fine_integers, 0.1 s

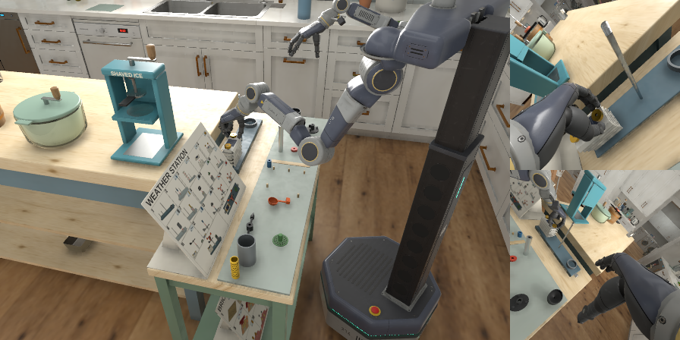R 584 -116 1117, 10 14 -99, 57 80 17, 96, tips 15 -12 123, 21 106 124, 4 106 125, -13 107 122, -28 104 102. L 589 317 918, 0 0 -100, -95 -33 0, 31, tips 15 -24 124, 24 -69 125, 6 -70 126, -10 -40 62, -22 -40 57. Base. Camera -356 1167 1705, 56 -57 -61, -73 -69 -2
58433,-11601,111746,9312,29330,2537,9600,1495,-1204,12306,2111,10565,12424,395,10633,12532,-1255,10669,12162,-2814,10437,10222,58918,31667,91840,-25572,18246,-85,3072,1515,-2382,12418,2384,-6945,12533,637,-6962,12561,-981,-4032,6239,-2202,-4028,5702,0,0,0

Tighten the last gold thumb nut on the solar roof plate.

58432,-11580,111758,9312,29327,2543,9600,1492,-1200,12307,2113,10562,12425,393,10631,12533,-1256,10666,12164,-2815,10434,10224,58962,31598,91807,-28886,12277,29,3079,1563,-2318,12420,2383,-6952,12531,640,-6970,12557,-980,-4031,6439,-2174,-4014,5780,-5,-4,-2
